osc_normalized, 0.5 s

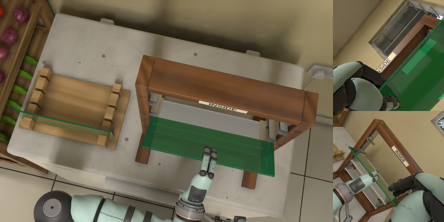R 311 -145 1353, 0 0 -100, 100 0 0, 81, tips 13 -10 103, 18 89 104, 3 90 105. L 511 -119 1191, 94 -14 -30, -29 7 -95, 0, tips 13 -35 105, 20 -46 105, 5 -46 105. Base. Camera 347 -17 2026, 29 0 -96, 8 -100 2

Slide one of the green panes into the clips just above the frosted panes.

[-0.002, -0.003, 0.000, 0.000, 0.000, 0.000, -1.00, 0.000, 0.000, 0.000, 0.000, 0.000, 0.000, 0.000, 0.000, 0.000, 0.128, -0.021, -0.074, 0.009, 0.006, -0.005, 1.00, 0.000, 0.000, 0.000, 0.000, 0.000, 0.000, 0.000, 0.000, 0.000, 0.000, 0.000, 0.000]
